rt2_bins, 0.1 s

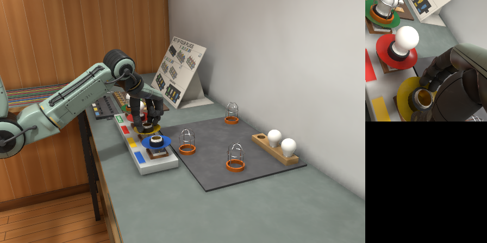R 456 217 91, 0 0 -100, 65 76 0, 48, tips 19 23 148, 31 90 150, 8 90 149, -13 48 78. Base. Camera 419 -762 512, 15 91 -39, 98 -17 -3

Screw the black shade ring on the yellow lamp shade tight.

0 128 128 128 128 128 154 170 128 129 128 128 127 128 128 127 128 128 128 128 128 128 128
